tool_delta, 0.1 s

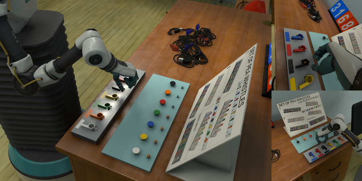R -39 640 756, 3 100 1, 90 -3 43, 18, tips 15 30 125, 24 64 126, 7 63 125, -10 40 66, -22 39 59. Camera 701, 0 66 75, 100 0 0

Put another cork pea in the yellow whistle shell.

R458521500500500500501t500499500i500500500m500501500r500500500l500500500
